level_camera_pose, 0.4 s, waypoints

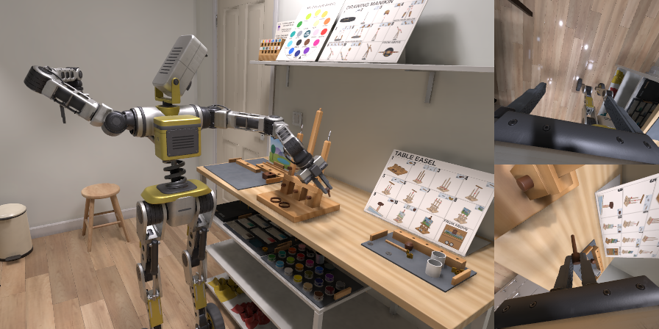R 316 454 1204, 66 75 -5, 73 -62 30, 15. L -786 284 1582, 0 100 0, 84 0 54, 110. Base. Camera 612, 1 29 96, 100 -3 0
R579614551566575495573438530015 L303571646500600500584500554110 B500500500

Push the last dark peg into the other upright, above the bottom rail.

R577613551566575496574436520000 L304571645500600500584500554110 B501500500
